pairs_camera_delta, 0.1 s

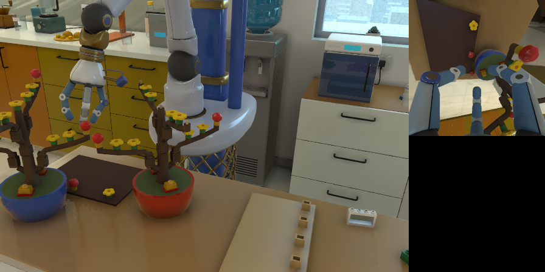R -316 -47 966, -21 96 19, -62 2 -78, 48, tips 0 -32 146, 28 16 147, -28 16 146. Base. Camera 585, 1 -91 -42

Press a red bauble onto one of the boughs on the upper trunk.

position x=-18 y=+41 z=+23 rotation rx=-0.5 ry=-1.6 rz=+0.3 grip=+1 thumb thumb_x=+0 thumb_y=+0 thumb_z=+0 index index_x=+0 index_y=+0 index_z=+0 middle middle_x=-1 middle_y=+0 middle_z=+0 | base forward=+0 left=+0 turn_left=+0.0
